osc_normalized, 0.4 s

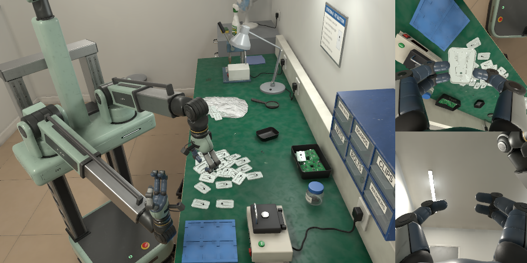R 666 -63 1101, 0 -1 100, -62 79 0, 47, tips 0 -32 130, 12 31 130, -12 32 130. L 655 155 1014, -3 8 -100, -100 8 4, 38, tips 0 28 130, 12 -26 131, -12 -26 131. Camera 1337 -422 1738, -65 53 -54, 67 73 -9

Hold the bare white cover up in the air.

[-0.066, 0.292, 0.001, -0.003, -0.005, 0.115, 0.25, 0.000, 0.000, 0.000, 0.000, 0.000, 0.000, 0.000, 0.000, 0.000, -0.005, -0.186, 0.470, -0.061, 0.000, -0.399, 0.63, 0.000, 0.000, 0.000, 0.000, 0.000, 0.000, 0.000, 0.000, 0.000]
